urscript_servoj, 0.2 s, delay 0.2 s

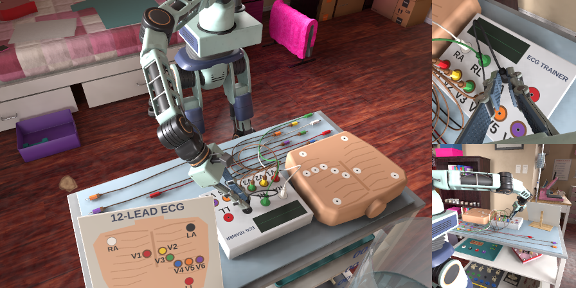R joints 59 90 67 54 144 -57 106, 673 -231 100, 38 49 -79, 76 -64 -3, 13. Torso joints 422. Base. Camera 1157 -542 860, -65 31 -69, 43 90 0
servoj([1.0356, 1.5688, 1.1641, 0.9503, 2.5099, -0.9912, 1.8423])
rq_move(231)
set_torso([0.422])
set_base([0.000, 0.000, 0.0000])

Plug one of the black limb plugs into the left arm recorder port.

servoj([1.0151, 1.6062, 1.1559, 0.9071, 2.5035, -0.9887, 1.8185])
rq_move(255)
